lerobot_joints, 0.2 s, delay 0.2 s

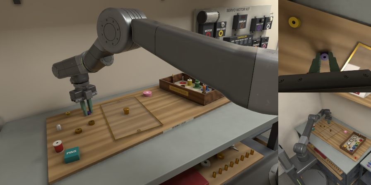R joints -28 81 21 0 78 4, 759 306 27, 0 0 -100, 42 -91 0, 20. Torso joints 522. Base. Camera 27 353 381, 85 -37 -38, -44 -90 -9
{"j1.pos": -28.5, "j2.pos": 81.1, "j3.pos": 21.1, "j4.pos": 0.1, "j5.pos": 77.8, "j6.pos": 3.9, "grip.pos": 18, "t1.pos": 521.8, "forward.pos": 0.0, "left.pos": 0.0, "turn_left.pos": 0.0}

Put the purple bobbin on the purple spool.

{"j1.pos": -28.3, "j2.pos": 79.8, "j3.pos": 22.4, "j4.pos": 0.1, "j5.pos": 77.8, "j6.pos": 3.7, "grip.pos": 12, "t1.pos": 521.9, "forward.pos": 0.0, "left.pos": 0.0, "turn_left.pos": 0.0}
